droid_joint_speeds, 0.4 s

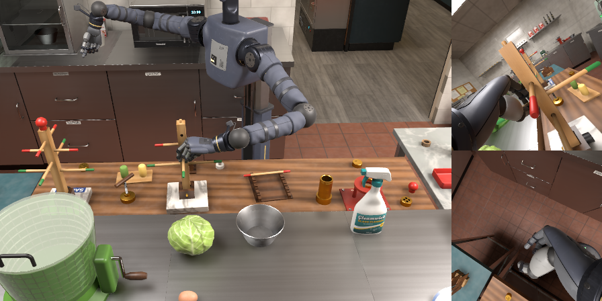R joints 80 74 -57 91 -105 94 -33, 573 -485 356, 69 35 -63, -30 -66 -69, 18, tips 15 23 124, 15 70 125, 7 43 74, -10 40 66, -21 39 59. L joints 6 68 -3 94 123 -40 -54, 560 390 230, 43 -39 -81, -69 44 -58, 6, tips 15 -36 125, 24 -57 126, 6 -57 126, -10 -41 59, -22 -41 53. Torso joints 791. Base. Camera 1162 1481 1127, -48 -66 -57, -80 60 -2

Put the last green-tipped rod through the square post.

[0.00, 0.00, 0.00, 0.00, 0.00, 0.00, 0.00, 0.81, 0.000, 0.000, 0.000, 0.000, 0.000, 0.000, 0.000, 0.000, 0.000, 0.000, 0.000, 0.000, 0.000, 0.000, 0.000, 0.00, 0.00, 0.00, 0.00, 0.00, 0.00, 0.00, 0.87, -0.003, 0.025, 0.001, 0.001, -0.017, -0.001, 0.002, -0.017, 0.001, 0.000, 0.000, 0.000, 0.000, 0.000, 0.000, 0.000, 0.000, 0.000, 0.000]
